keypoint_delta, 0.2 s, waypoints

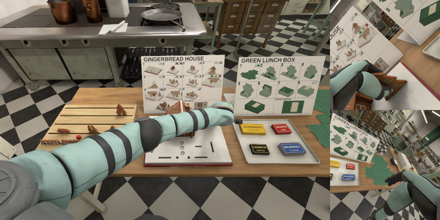R 499 210 133, -1 100 -1, 73 1 68, 81, tips 13 -10 103, 18 89 104, 3 90 105. L 209 573 491, 3 100 9, 3 9 -100, 1, tips 12 -31 104, 18 -45 105, 3 -45 105. Base. Camera 1486, -1 71 70, 100 1 0

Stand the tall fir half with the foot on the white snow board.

R500500500500500500500500500t500500500 L500500500499500505500500496t501496499i500503499m500502500 B500500500
